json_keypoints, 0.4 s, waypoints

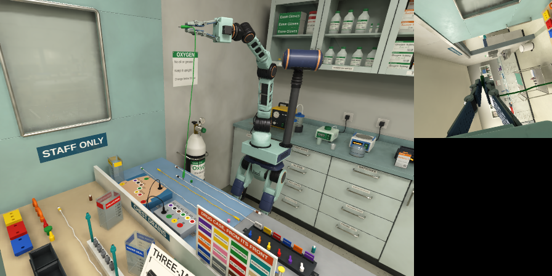R 686 -7 1704, 96 -27 1, 0 -1 -100, 10. Base. Camera 1354 719 1621, -69 -63 -36, -69 72 3
{"arm": {"points": [570.0, 25.1, 1703.5, 685.5, -7.0, 1719.0, 685.6, -7.2, 1689.3]}, "base": [0.0, 0.0, 0.000]}

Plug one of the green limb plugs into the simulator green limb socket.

{"arm": {"points": [568.4, 28.8, 1700.4, 683.5, -5.0, 1710.8, 683.6, -5.0, 1690.5]}}
